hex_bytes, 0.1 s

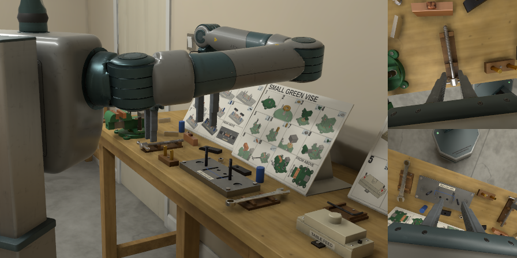R 46 348 1417, 0 100 0, -64 0 77, 52. L -150 484 1685, 0 100 -1, 49 0 -87, 34. Base. Camera 535, 1 26 97, 100 -2 0

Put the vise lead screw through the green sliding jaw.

80080080080080080098B7FE802848800800800BB3800800800
